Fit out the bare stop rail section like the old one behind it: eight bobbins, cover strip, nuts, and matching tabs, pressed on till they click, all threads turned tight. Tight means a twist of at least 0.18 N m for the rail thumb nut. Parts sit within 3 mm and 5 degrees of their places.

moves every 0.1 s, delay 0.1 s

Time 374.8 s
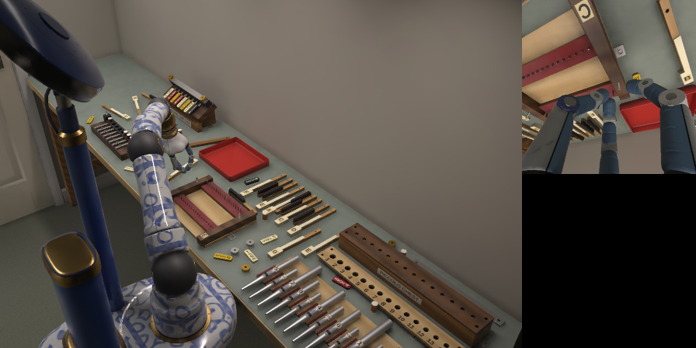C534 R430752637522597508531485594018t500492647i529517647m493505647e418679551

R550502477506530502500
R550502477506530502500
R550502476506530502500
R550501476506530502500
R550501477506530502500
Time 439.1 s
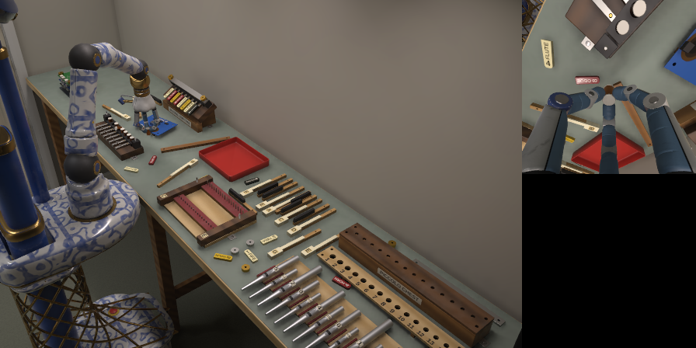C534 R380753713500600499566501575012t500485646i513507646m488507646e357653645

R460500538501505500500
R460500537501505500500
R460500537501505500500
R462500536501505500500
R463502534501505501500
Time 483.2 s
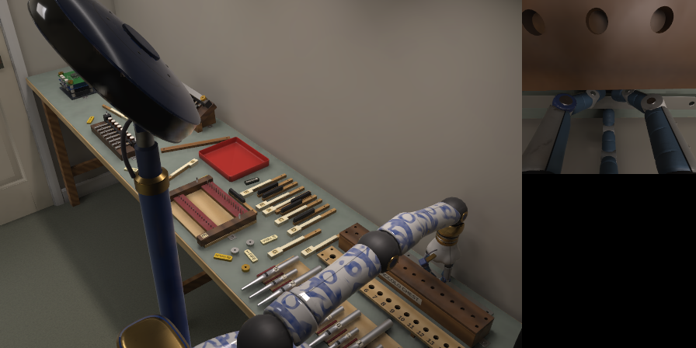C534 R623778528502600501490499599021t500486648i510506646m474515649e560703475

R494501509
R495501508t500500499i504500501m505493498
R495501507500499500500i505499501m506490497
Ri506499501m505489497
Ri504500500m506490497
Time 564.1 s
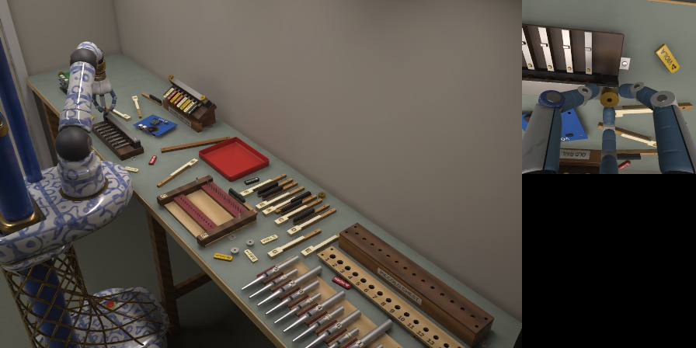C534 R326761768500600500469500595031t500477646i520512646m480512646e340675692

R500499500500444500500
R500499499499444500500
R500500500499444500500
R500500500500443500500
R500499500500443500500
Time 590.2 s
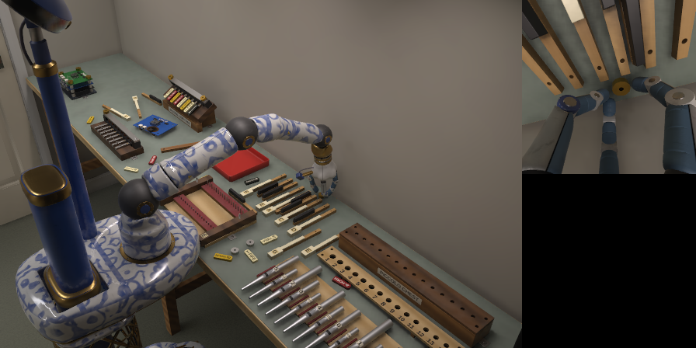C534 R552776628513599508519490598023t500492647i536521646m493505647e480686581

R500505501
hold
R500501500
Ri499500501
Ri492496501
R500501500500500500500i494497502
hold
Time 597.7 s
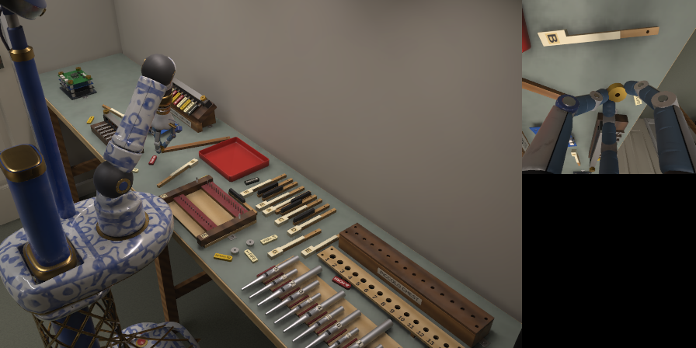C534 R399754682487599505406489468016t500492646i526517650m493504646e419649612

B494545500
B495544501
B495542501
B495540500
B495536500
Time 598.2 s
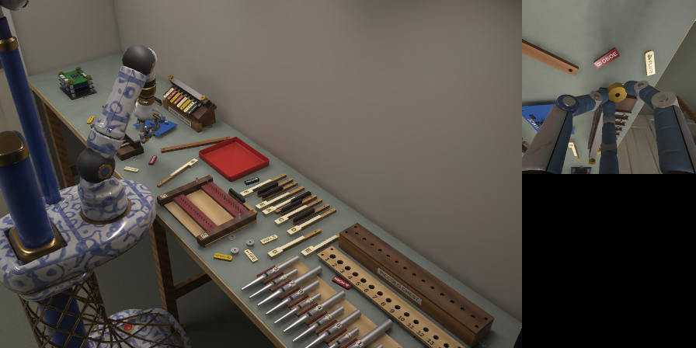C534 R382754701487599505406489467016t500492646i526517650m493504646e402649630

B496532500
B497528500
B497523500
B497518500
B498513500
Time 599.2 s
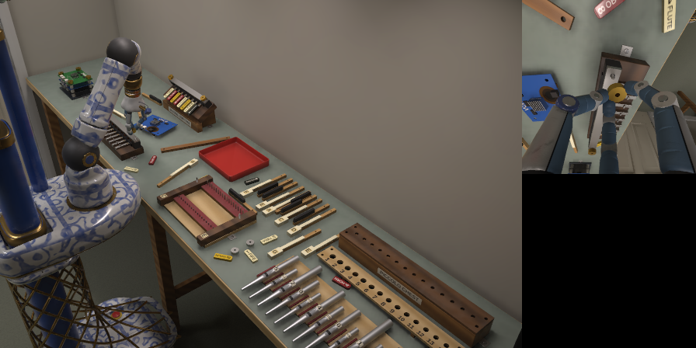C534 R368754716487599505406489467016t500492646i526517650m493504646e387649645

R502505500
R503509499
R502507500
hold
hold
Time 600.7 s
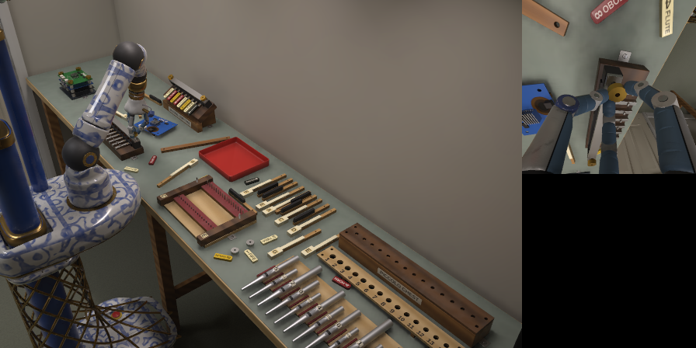C534 R369759715484599497407484468016t500492646i526517650m493504646e390654649

R500504500
R500504500
R500504500
hold
R500501500
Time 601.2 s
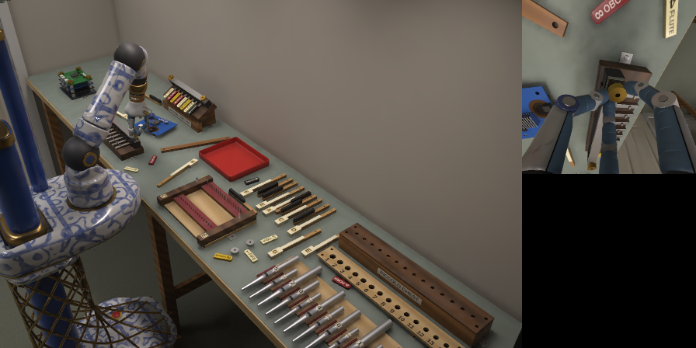C534 R369761716484599497407484468016t500492646i526517650m492504646e391655651

Rt500500501m501499501
R500500500t500500502
Rt500501502m503498501
R500500500
Rt500503500m505499499
Rt500504498m505499497
hold
Rt500494500i499499499m497502500
Rt500493499i507504500m494503500
Rt500493499i509505500
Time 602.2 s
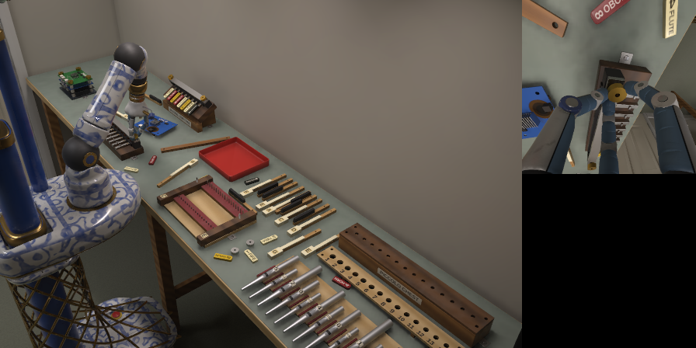C534 R369761716484599497407484468017t500491648i526517650m492504648e391655650

Rt500493499i509505500m494503500
Rt500490500i503501499m494504500
Rt500491500i499498498m495504499
Rm495504499
Ri498498498m495503500
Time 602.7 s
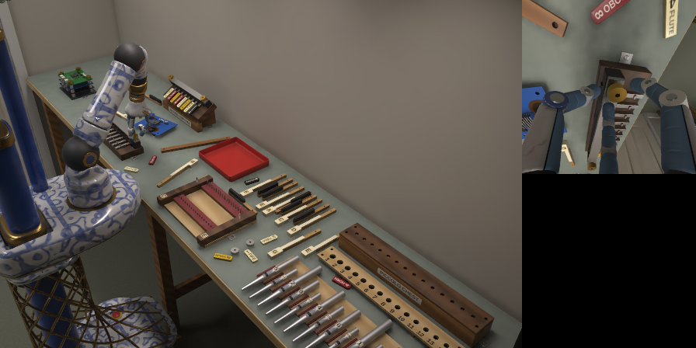C534 R369761716484599497407484468037t500477647i533520649m484509647e391655651

Rm496502500
hold
Rt500501499
hold
hold
R500500499499510499500i498498499
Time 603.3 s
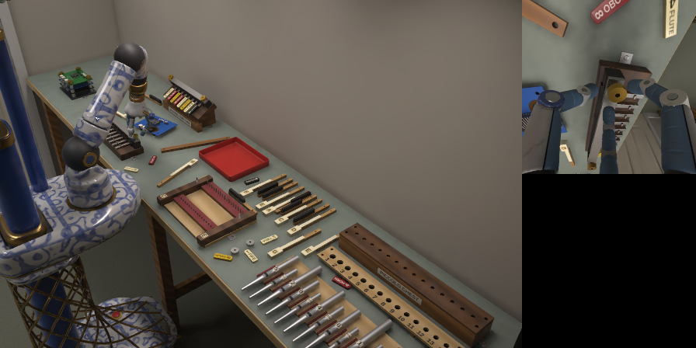C534 R369761716484599497407484468040t500476646i531518647m479512647e391655651

R500500499497521498500i493496499
R499500499495532497500i498498499m501500499
R499500498494541497500t500504498i495497498m506497497
R499500498494546496500t500500501i499499500m500501500
R499500498495546496500t500499501i497498501
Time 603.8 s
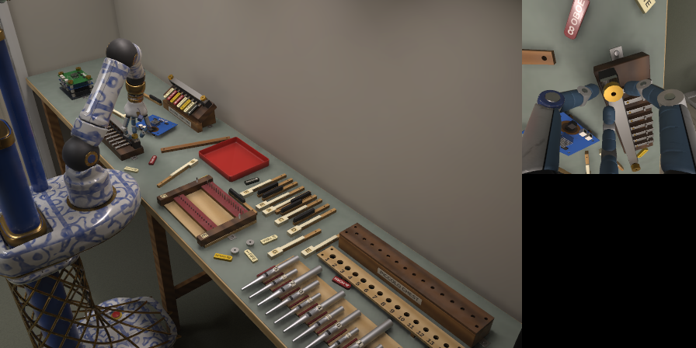C534 R369761715487599498404487523033t500477645i526515645m482511645e385652651

R499500498495547496500m497502501
R500500498495547496500t500499500i497498500
R500500498496546496500i496498500m499500500
R499500498497547496500
R499500498497547497500i498499500
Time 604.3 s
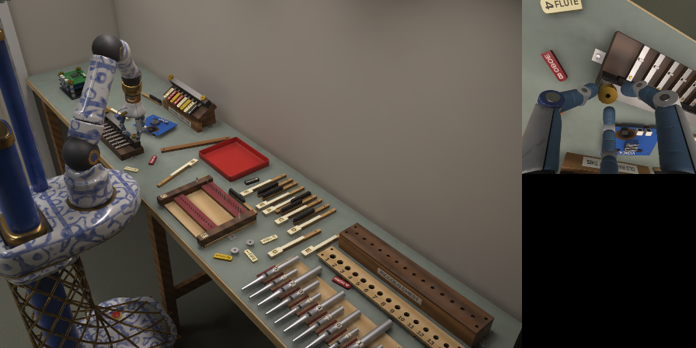C534 R368761714492600499458498591034t500475647i522513647m479512646e375648652

R499500498497548497500
R500500498498547496500
R499500498498547496500
R499500498499546497500
R500500498500542497500
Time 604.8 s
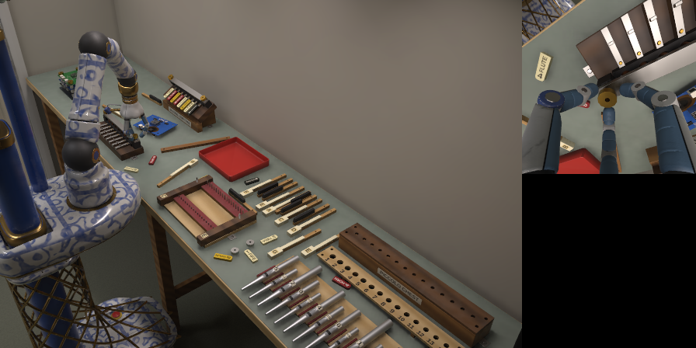C534 R368761713497600499545502589033t500475647i521512647m479512646e365646652

R500499498500534498500
R499499499500523499500
R500500500500512499500
hold
hold
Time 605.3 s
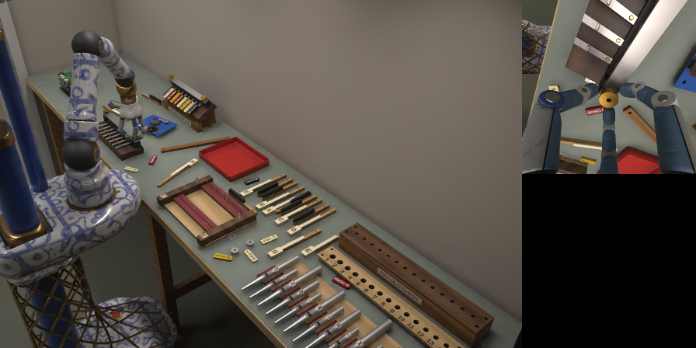C534 R368761713500600500580500559033t500475647i521512647m479512646e359645652

R500500499500499500500t500501500
R500500499500497500500
R500500500500491500500
R500500500500482500500
R500500500500467500500
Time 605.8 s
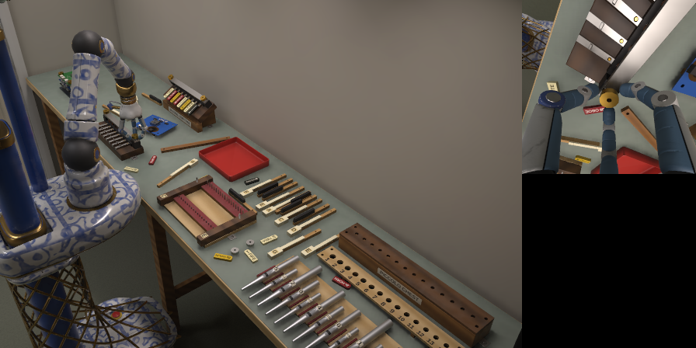C534 R368761713500600500574500567032t500476647i521512647m479512646e360645652

R500499500500455500500
R500499500500449501500
R500500500500447501500
R500500500500448500500
R500499500500449500500
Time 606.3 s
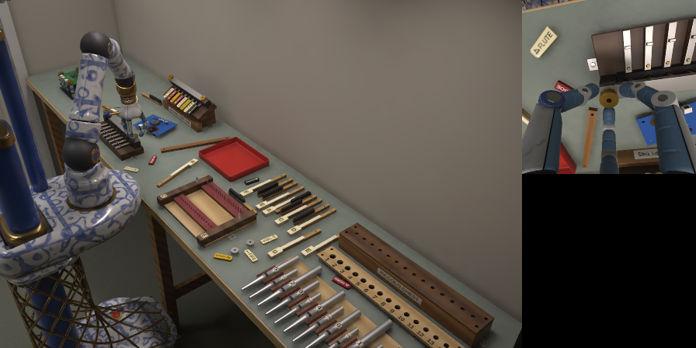C534 R368761713500600500495500600032t500476647i521512647m479512646e366646651

R500499500500448500500
R500500500500448501500
R500500500500447501500
R500500500500448500500
R500499499501448500500
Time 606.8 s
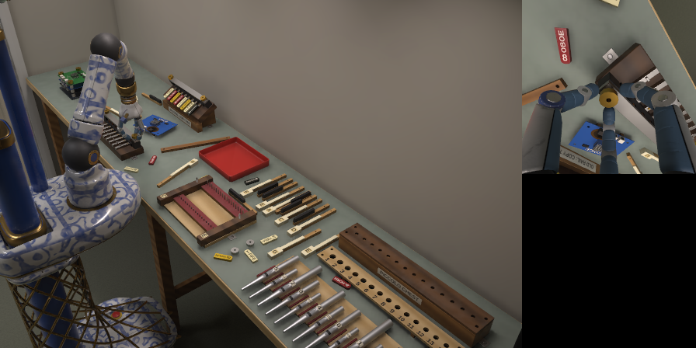C534 R368761713500600500413500550032t500476647i521512647m479512646e374647650

R500499500501448501500
R500500500500448500500
R500500500500448500500
R500500500500448500500
R500500500500448500500
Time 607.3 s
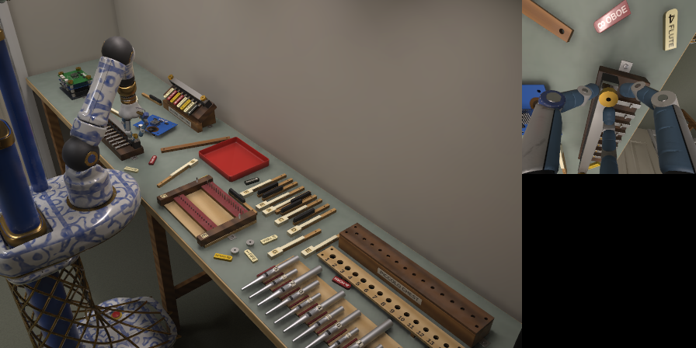C534 R368761712500600500411500454032t500476647i521512647m479512646e382650650

R500500499500447500500
R500499500501451501500
R500500500500470501500
R500500500500489500500
hold
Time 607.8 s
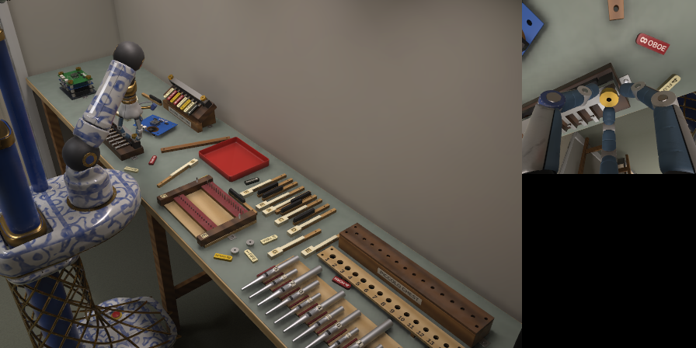C534 R368761712499600499468499405032t500476647i521512647m479512646e391654649

hold
R500500499500502500500t500503500i498499500m502499500
R500500499501504500500t500505500i496497500m504498500
R500499499501509500500t500505500
R500499500500518500500t500504500i496497500m504498500
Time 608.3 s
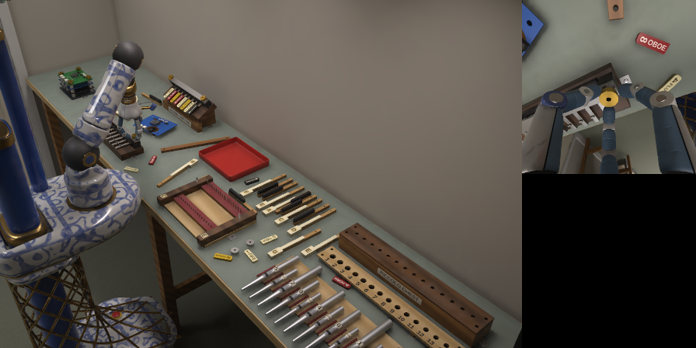C534 R368761712500600500465500406027t500480647i519511647m481511646e390653649

R500500500499534500500t500501500i499500500m501499500
R500500499499549500500t500505497i494497497m505497497
R500500499500556500500t500510495i488494493m511493494
R500500499500557500500t500515493i484491491m516491491
R500499499499556500500
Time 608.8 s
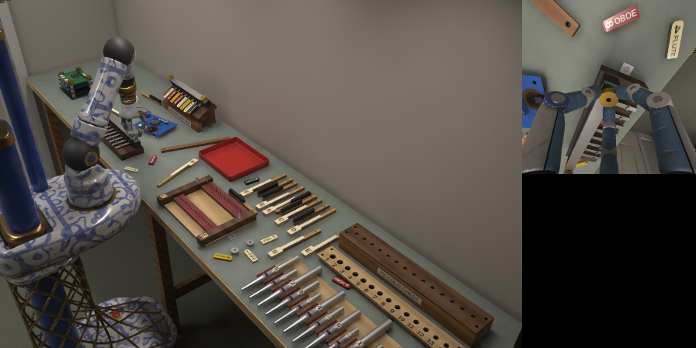C534 R368761712500600500408500461020t500481646i515509645m484509645e384650649

R500499499499556499500
R500499499500557499500
R500499499500557500500
R500499499499557500500
R500499499499557500500
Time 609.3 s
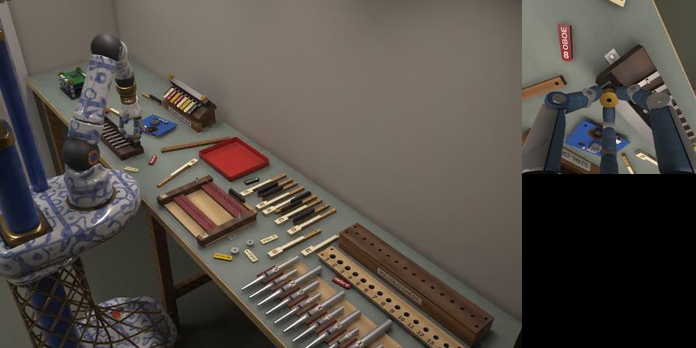C534 R368761713500600500422500562019t500482646i515510645m485509645e374647650

R500499499500556500500
R500499499500557499500t500512494i486490492
R500500499500557499500
R500500499500557500500
R500499499500556500500
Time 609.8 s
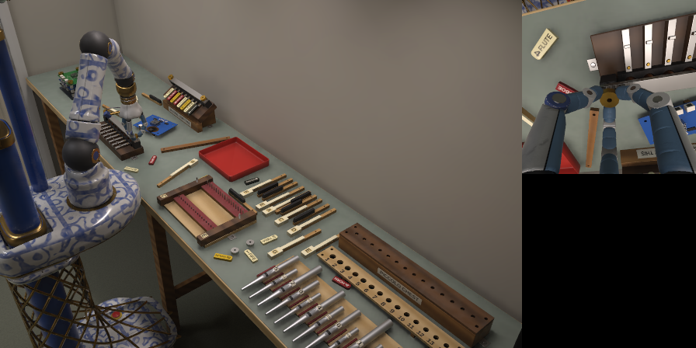C534 R368761712500600500518500598019t500483646i515509645m485509645e366646651

R500499499500556500500
R500500499500557500500
R500500499499557500500
R500500499499557499500
R500500499500556499500
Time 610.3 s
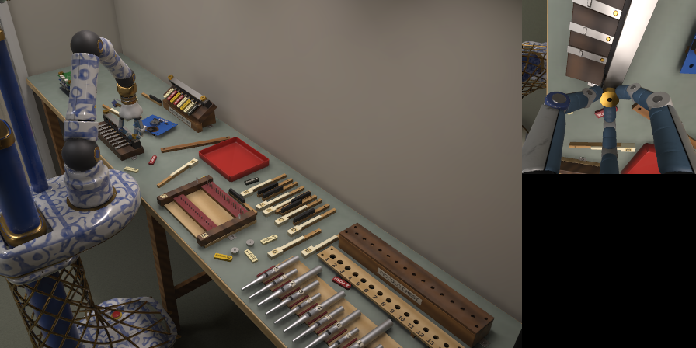C534 R368761712499600499595501531019t500482646i516509646m486509645e358645652

R500499499500557499500
R501499499500557500500i484491491m512492493
R501500499500556500500
R501500499500556499500
R501500499500556499500
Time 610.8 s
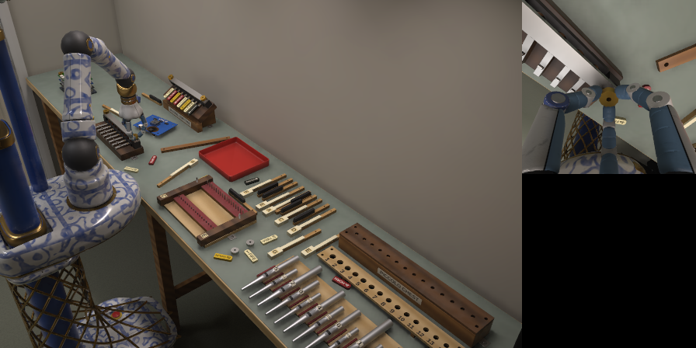C534 R368761712499600500572501431019t500481646i516508645m486508645e351646653

R501500499500553499500
R501499499500533500500
R501499499500511500500
hold
hold
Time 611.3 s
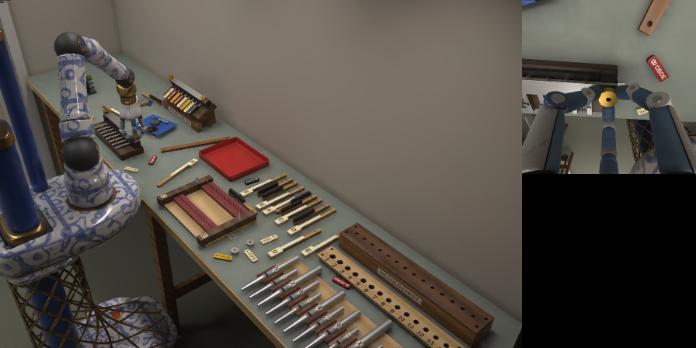C534 R368761712499600500518501402019t500481646i515508645m485508645e345647654

R500500500500500500500
hold
hold
hold
R501499499500498500500t500512494i488492493m511494494
R502499499499496500500t500505498i495497498m505498498
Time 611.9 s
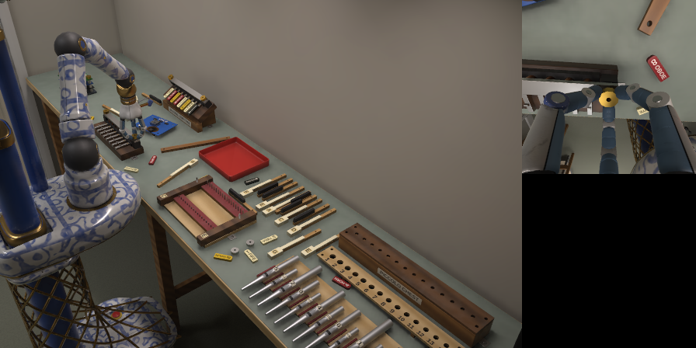C534 R368761712499600500518501402019t500481646i515508645m485508645e345647654

R501500499499490500500t500499500i501500500m500501500
R501500499500482500500t500499500i501501500m500501500
R501500499500466500500t500498500i502501500m499501500
R500500500500451500500t500498500i502501500m499501500
R500499500500445500500i502501500m498501500
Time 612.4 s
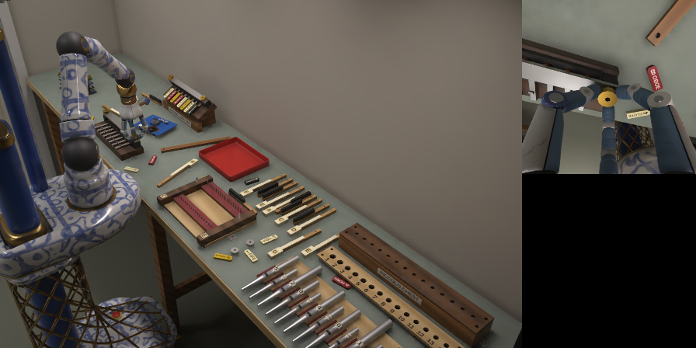C534 R368761712500600500548500412023t500479647i517509645m484509645e347646654

R500499500500444501500m499501500
R500500500500444501500
R500500500500444501500t500499500i501501501m498501501
R500499500500444501500i502501501m498501501
R500499500500443500500
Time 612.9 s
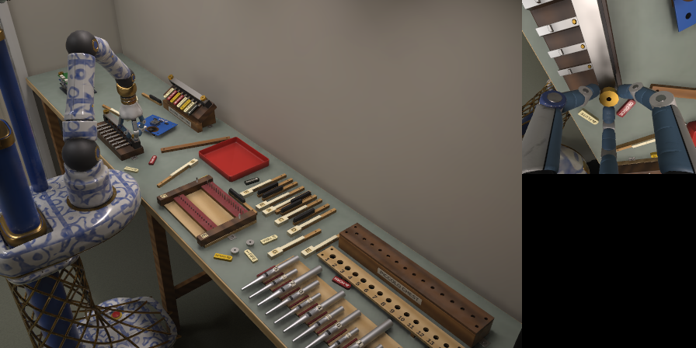C534 R368761712500600499600500499027t500477647i519511646m482510646e355645652

R500500500500443500500m499501500
R500500500500444501500m499501500
R500500500500444501500i501501500m499501500
R500500500500444501500
R500500500500444500500
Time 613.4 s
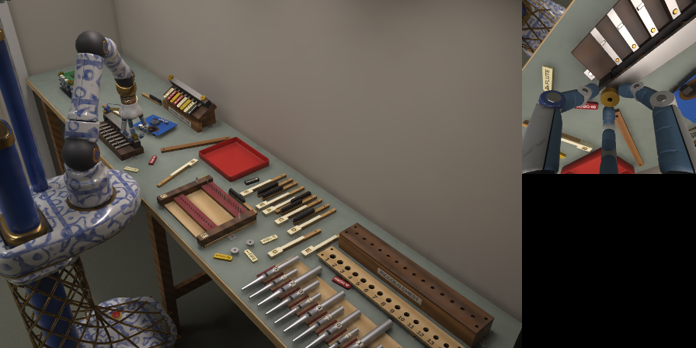C534 R368761712500600499547500588030t500476647i520511646m480511646e363645651

R500499500500444500500
R500499500500444501500
R500500500500443501500
R500500500500444500500
R500500500500444500500
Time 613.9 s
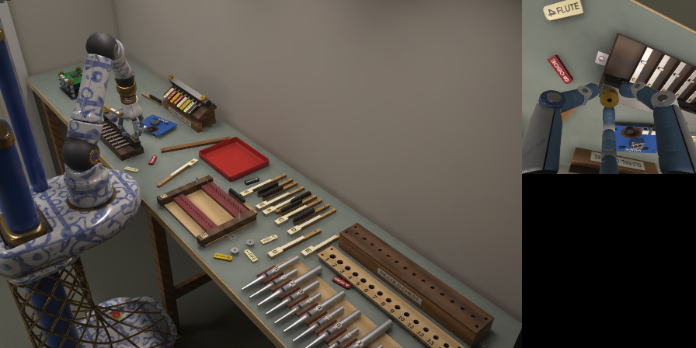C534 R368761712500600499445500584031t500476647i521512646m480512646e372646651

R500500500500443500500
R500500500500443500500
R499500499500444501500
R500499500501444501500
R500500500501444500500
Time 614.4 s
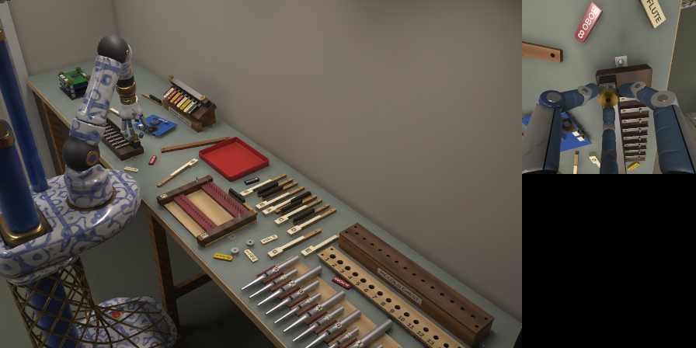C534 R368761712500600500400500492031t500476647i521512646m480512646e380649650

R500500500500444500500
R500500500500444500500
R501500500500447500500
R500500499500467500500
hold
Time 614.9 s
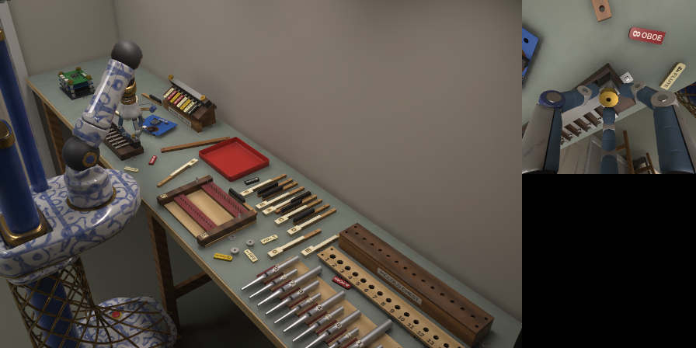C534 R368761712500600500458500409031t500476647i521512646m480512646e390653649

hold
R500500500500500500500
hold
Rt500503500i498499500m502499500
R500499500500501501500t500505500i496498500m504498500
R500499500500503501500t500505500
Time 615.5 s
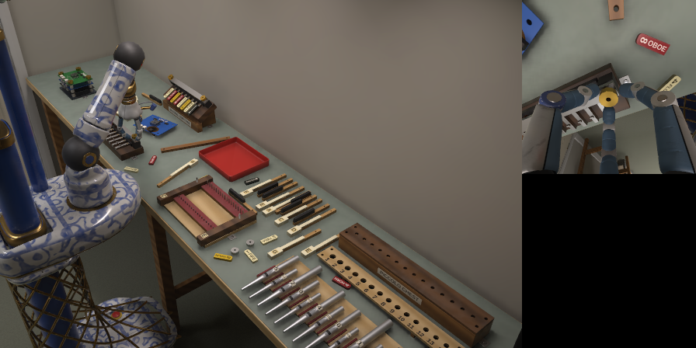C534 R368761712500600500467500406029t500478647i520512646m480511646e391654649

R500500500500510500500t500504500i496498500m504498500
R500500500500518500500t500502499i499499499m501499499
R500500500500533500500t500506497i493496496m507496496
R500500499500549500500t500510495i489493494m511493494
R500500499499555500500t500508496i491495496m508495496
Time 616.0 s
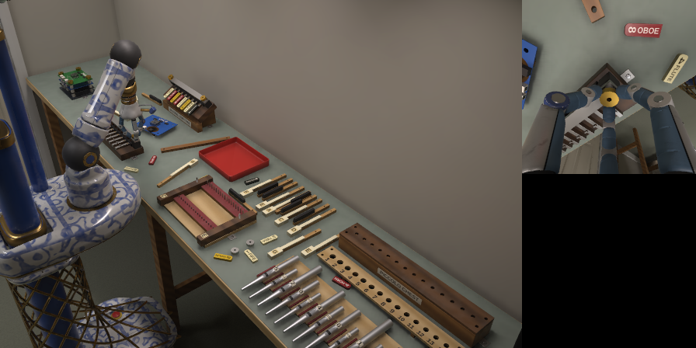C534 R368761713499600500433500426021t500481646i516509645m484509645e388652649

R500499499499557500500t500509496i490495495m509494495
R500499499500557500500t500511495i489494494m511494494
R500499499500556500500t500512494i487493493m513493493
R500499499499556500500t500513494i486492492m515492492
R500499499499556500500
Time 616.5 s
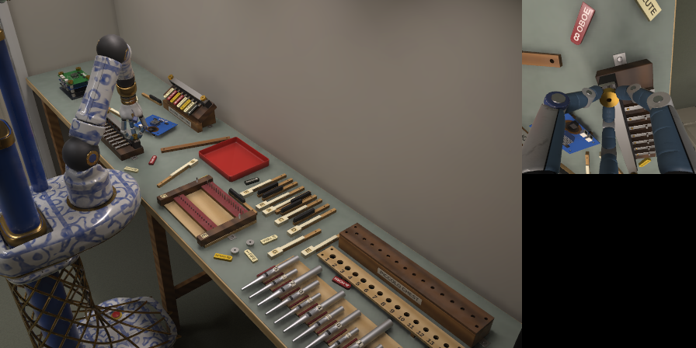C534 R368761713500600501403499524019t500482646i515509645m485508645e379648650

R499499499500557499500i486491492
R499499499500557499500
R499499499500556500500
R500499499499556500500
R500499499499556500500
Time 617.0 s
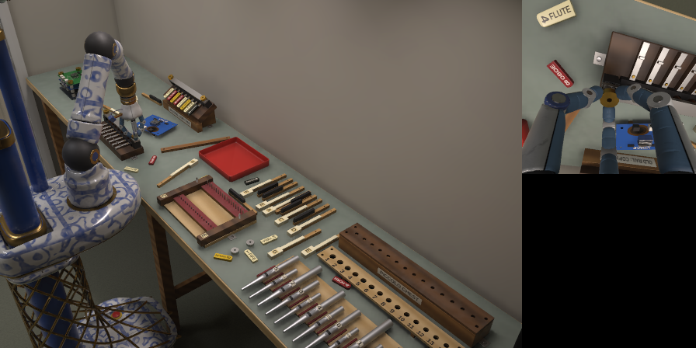C534 R368761712500600500475500597019t500483646i515509645m485509645e369646651

R499499500500557500500
R500499500500557500500
R500500500500557499500
R500500500500556499500
R500499500500556500500
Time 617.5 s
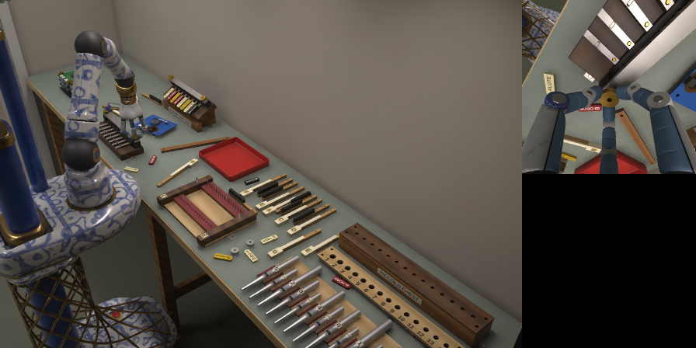C534 R368761712500600499574500568019t500483646i516509645m485509645e362645652

R500499500500556500500
R500500500500556499500
R500500500500557499500
R501499500500556500500
R501500500500557500500
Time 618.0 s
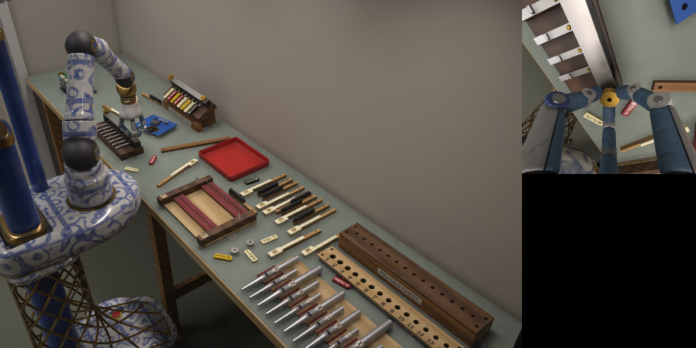C534 R368761712499600499595500468019t500482646i516509645m485508645e354646653

R501500499500557499500
R501499499500557499500
R501500499500552499500
R501500499500533499500
hold
